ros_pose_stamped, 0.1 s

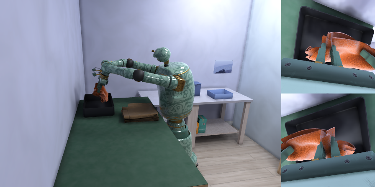R 713 -130 185, 37 15 -92, 2 -99 -16, 14. L 708 6 191, 37 -14 -92, 1 -99 16, 14. Base. Camera 696 1636 677, -20 -93 -30, -98 20 1
right_pose: {position: {x: 0.7130, y: -0.1300, z: 0.1846}, orientation: {x: -0.979, y: 0.006, z: -0.187, w: 0.079}}
right_gripper: {position: 0.0138}
left_pose: {position: {x: 0.7077, y: 0.0059, z: 0.1907}, orientation: {x: 0.979, y: 0.019, z: 0.187, w: 0.076}}
left_gripper: {position: 0.0144}
base: {forward: 0.0000, left: 0.0000, turn_left: 0.000}

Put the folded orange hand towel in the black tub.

right_pose: {position: {x: 0.7142, y: -0.1321, z: 0.1647}, orientation: {x: -0.978, y: 0.009, z: -0.196, w: 0.076}}
right_gripper: {position: 0.0099}
left_pose: {position: {x: 0.7089, y: 0.0037, z: 0.1708}, orientation: {x: 0.978, y: 0.017, z: 0.194, w: 0.074}}
left_gripper: {position: 0.0103}
base: {forward: 0.0000, left: -0.0002, turn_left: 0.000}
